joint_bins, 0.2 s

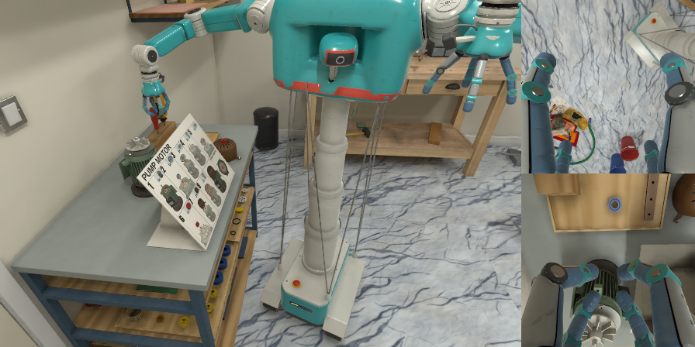R joints -26 81 11 98 81 -77 -66, 261 -625 1069, 0 0 -100, 43 90 0, 30, tips 0 -22 122, 22 0 122, 0 21 122, -21 0 122. L joints 55 80 -26 124 -75 110 -31, 341 344 1304, 0 0 -100, 0 -100 0, 126, tips 0 73 123, 73 0 123, 0 -73 123, -73 0 123. Torso joints 671. Base. Camera 1059 257 1528, -73 -40 -56, -46 89 -3

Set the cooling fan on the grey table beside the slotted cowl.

186 124 88 109 122 115 132 47 128 129 128 127 128 128 128 127 128 129 128 128 128 128 128 128 128 128 128 255 128 128 128 128 128 128 128 128 128 128 128 128 128 128 128 128
